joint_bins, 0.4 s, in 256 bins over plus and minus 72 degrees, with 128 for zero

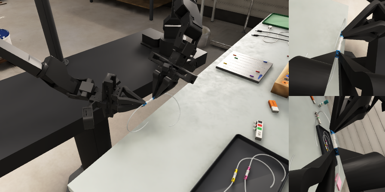R joints 69 26 113 44 -50 70, 359 7 154, 79 59 -13, 18 -3 98, 6. L joints 43 17 93 35 51 120, 365 63 162, -3 -58 -82, -99 -6 8, 6. Camera 729 -308 572, -58 52 -63, 66 75 0

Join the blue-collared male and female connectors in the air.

129 128 128 128 128 128 0 129 128 128 127 128 129 0
